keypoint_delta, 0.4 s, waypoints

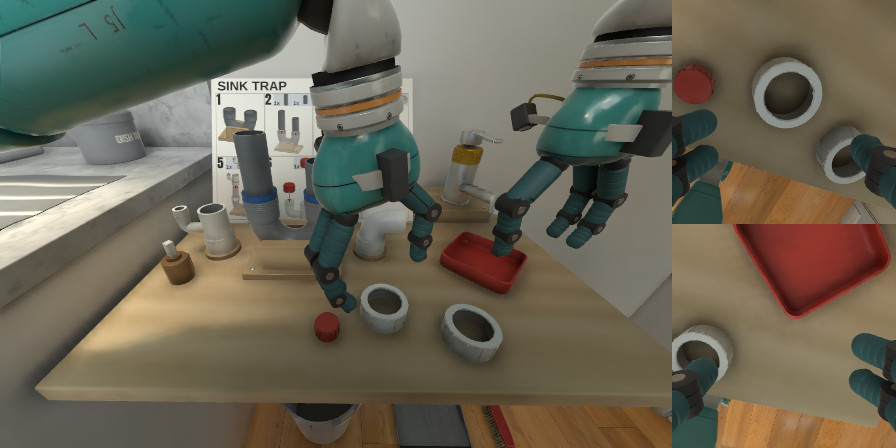R 227 149 223, 0 100 0, 96 0 28, 77, tips 0 -48 145, 12 47 147, -12 47 146. L 48 168 190, 21 98 6, 88 -21 42, 77, tips 0 48 145, 12 -46 146, -12 -47 146. Base. Head 1 31. Camera 257, 0 51 86, 100 0 0

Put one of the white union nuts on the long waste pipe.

R505509498494499502504499499t500500500i500500500m500500500 L529517518437522530489489448t500500500i500500500m500500500 B500500500 E500500
